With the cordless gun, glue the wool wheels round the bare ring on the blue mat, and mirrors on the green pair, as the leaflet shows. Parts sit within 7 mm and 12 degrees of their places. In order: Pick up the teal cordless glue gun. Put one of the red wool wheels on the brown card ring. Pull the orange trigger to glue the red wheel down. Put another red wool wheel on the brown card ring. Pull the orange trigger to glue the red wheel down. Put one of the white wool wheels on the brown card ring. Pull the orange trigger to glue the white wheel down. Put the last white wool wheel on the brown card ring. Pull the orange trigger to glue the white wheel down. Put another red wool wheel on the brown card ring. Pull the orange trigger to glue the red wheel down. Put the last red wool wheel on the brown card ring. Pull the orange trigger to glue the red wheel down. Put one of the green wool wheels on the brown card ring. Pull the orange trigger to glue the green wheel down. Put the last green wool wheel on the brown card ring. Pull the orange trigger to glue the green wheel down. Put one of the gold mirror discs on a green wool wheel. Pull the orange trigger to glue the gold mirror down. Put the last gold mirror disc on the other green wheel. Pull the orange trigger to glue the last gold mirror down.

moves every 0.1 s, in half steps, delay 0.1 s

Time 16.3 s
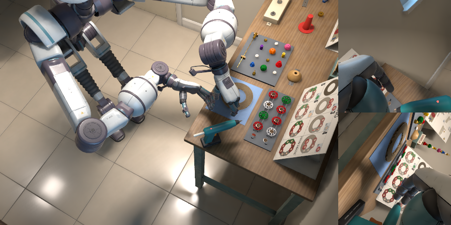C562 R510846431532520407593514535093t522501653i530614655m506614654e400800387 L539812421501600500442501581054t521497653i522400649m509446593e537789555

R518546457502508500500t499500500e497522506 L602540507496514500500t501491498
R506526476500504500500t500501500i500499500m500499500 L600540509498514500500t501490492i500501498
Rt500506500i500496500m500497500 L600540509498512498500t500495494
Rt501500500i500501500m500499500 L598540507498512498500t500497493
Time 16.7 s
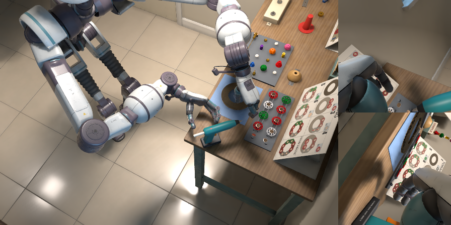C562 R513854424527520406595514530090t521502653i530613655m506613654e400803388 L559821423500600498451502587040t522484649i522402644m509446593e537791559

Rt500499500i500501500m500501500 L594548506498512498500t499499499i500501500m500500499
Rt500498500 L572568505498510498500t500498497i500499500e496520504
L546588504498506498500i500499500e493528505
L520602502e491538507
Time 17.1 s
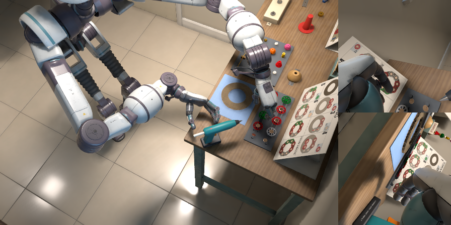C562 R513854424527520406594514530089t522503654i530613655m506613654e400803388 L576832424501600498458503591038t522482644i522402644m509446593e536796559

R500500500 L506606501498500500500e489542505
L500604500e490540503
L500594500
L498578500
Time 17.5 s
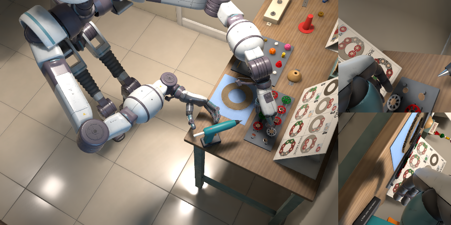C562 R513854424527520406594514530089t522503654i530613655m506613654e400803388 L578853424501600497458503591038t522482643i522401644m509446593e534804559

L498556500
L500528500
hold
hold
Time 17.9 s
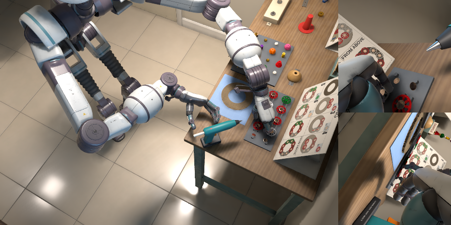C562 R513854424527520406594514530089t522503654i530613655m506613654e400803388 L578863424501600497458503591038t522482643i522401644m509446593e533807559

hold
R506504482502500500500 L500500500
R511506463
R513510447502500500500
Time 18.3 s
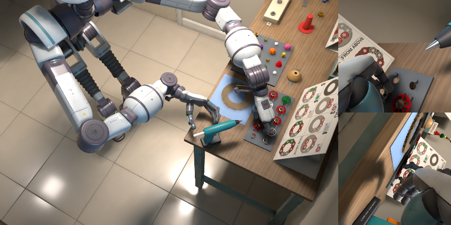C562 R514854423527520406594514530089t522503654i530613655m506613654e399803388 L578863424501600497458503591038t522482643i522401644m509446593e533807559

R513510449e483488488
R512510455
R509506467
R504504482
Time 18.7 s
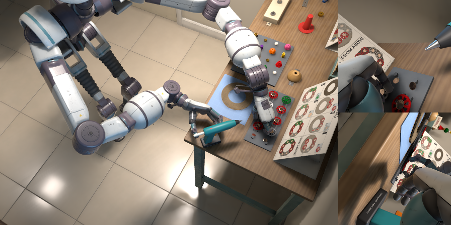C562 R517856412527521406594514530089t522503654i530613655m506613654e396801385 L578863424501600497458504591038t522482643i522401644m509446593e533807559

R503500494
hold
hold
Rt501508500i500491500m500510500
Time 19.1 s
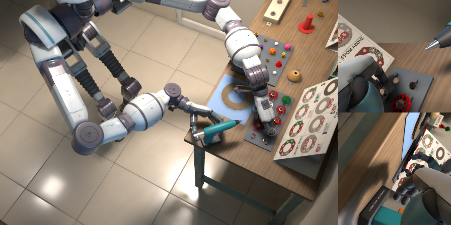C562 R517856411527521406594514530089t522503654i530613655m506613654e395801385 L578863424501600497458503591038t522482643i522401644m509446593e533807559

Rt501527500i500482500m500511500
Rt498526501i502490502
Rt500531498i503482499
Rt502530495i502482498
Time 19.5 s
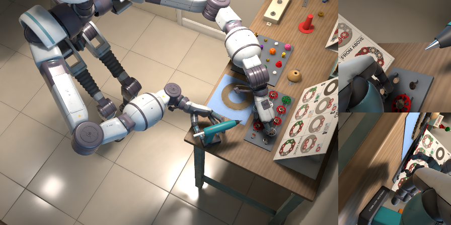C562 R517856411527521406594514530060t521530654i532597656m506624654e395801385 L578863424501600497458503591038t522482643i522401644m509446593e533807559

Rt504529494i500482497
Rt505527492i499483495
Rt505527492i498483496
Rt505527492
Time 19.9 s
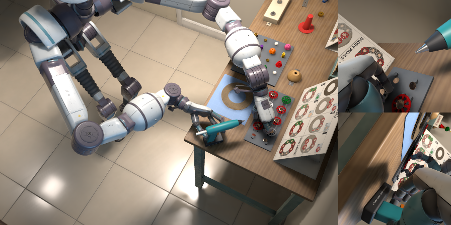C562 R517856411527521406594513530043t522544653i533591655m506624654e395801385 L578863424501600497458503591038t522482643i522401644m509446593e533807559

R500502500t505527491i498481496
hold
Rt506527491
Rt507527491 L500502500t501499497i501502497
L494506497t502496492i502505492
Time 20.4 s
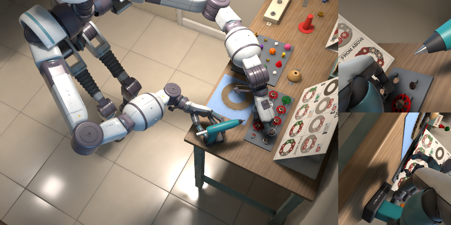C562 R517856411527521406594513530042t522546654i532593655m506624654e395801385 L578863424501600497458503591037t522481643i522402644m509446593e533807559

L490514495500500498500t502496492i502505492
L490520495t500499500i500501500
L496520498t500496500i500504500m500500498
L500514500t500499500i500501500m500500501
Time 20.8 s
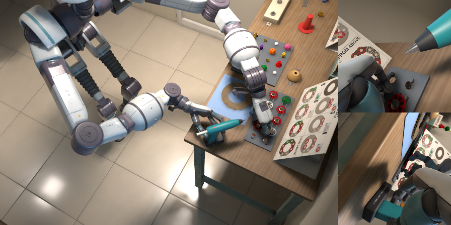C562 R517856411527521406594513530042t522547654i532594655m506624654e395801385 L576866424502600497458504591031t523478638i524407639m509446592e532809559

Lt501497499i501504497m500500499
L502502500t501496499i501504497m500500496
Lt500494499i501506497m500501496
Lt501493495i501505497m500500496
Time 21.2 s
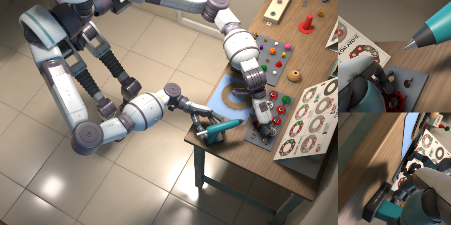C562 R517856411527521406594513530042t522547654i532594655m506624654e395801385 L576867424502600497458504591023t524473636i525412635m509446589e532809559

Lt500504497i499495500m500500504
Lt500506498i499493501m500499505
Lt499507500i499493501
Lt500502500i500499500
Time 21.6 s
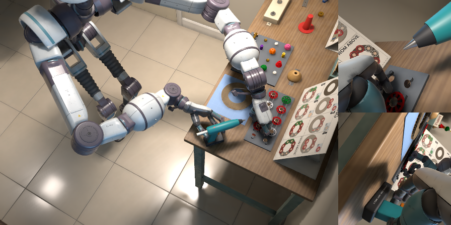C562 R517856411527521406594513530042t522547654i532594655m506624654e395801385 L576867424502600497458504591030t524476633i524407635m509446593e532809559

Lt500496500i501506500
Lt500492500i501510500
Lt500490500i501511500
Lt500491500i500505500
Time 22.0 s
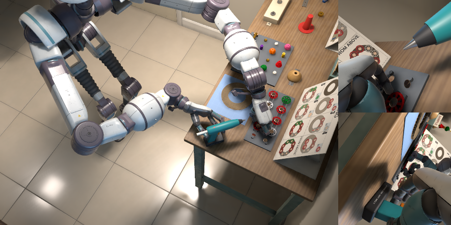C562 R517856411527521406594513530042t522547654i532594655m506624654e395801385 L576867424502600497458504591022t524472633i525414635m509445593e532809559

Lt500501499i500501499
Lt501499498i501504498m500500497
Lt501496497i501508496m500501496
Lt501494498
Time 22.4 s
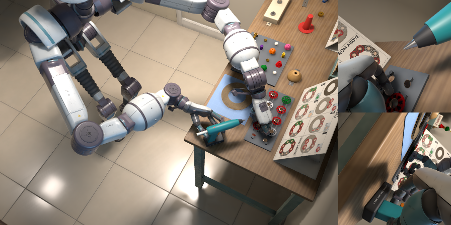C562 R517856411527521406594513530042t522547654i532594655m506624654e395801385 L576867424502600497458504591021t525472633i525415635m509446591e532809559

R502488500 L500490502t500493498i501509497m500500496
R502466500 L502472504500502500500t500493498m500500496
R506444503498498504500e505460490 L506458523500506500500m500500496
R513436507493492507500e511446491 L512456549500512500500m500500496
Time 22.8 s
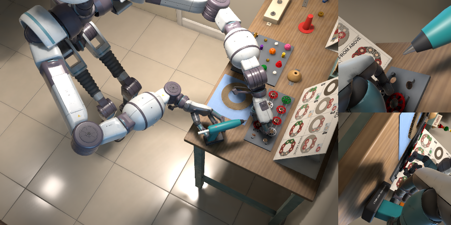C562 R518851411527521406594515531041t522548654i534595655m506624654e395798384 L577862425502600497460504591021t525471634i525415635m509446586e533807561

R521444514489484515500 L517468574500514502500
R527462516486480521500 L524482589500516502500m500500496
R531474515484478523500 L524496595500518502500e501484580
R533478515484476525500 L525502597500518502500m500499497e499482578
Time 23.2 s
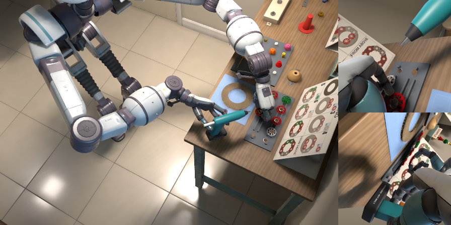C562 R522842414536517408588528539041t522548654i534595655m506624654e398789383 L580858440502600497469504595021t525471634i525415635m509446582e533804571

R531478517484474525500 L523502597502518502500e495482574
R531476517484474525500 L522498592502518502500e494484566
R531478517484476525500 L521500582500516502500
R533476517484476523500e527432512 L518502568500512502500
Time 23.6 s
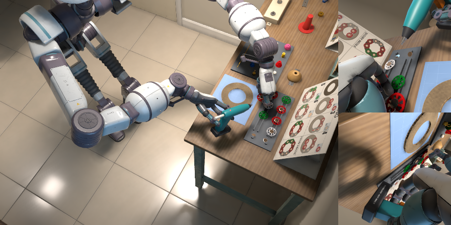C562 R529838417549512414573548549041t522549654i534595655m506624654e402777384 L584858459501600497481503598021t525471634i525415635m509445580e532801587

R533478515486476525500 L512500545500508502500m500499499
R533476515486476525500 L504500520
R533478515486476525500
R533478515484476525500
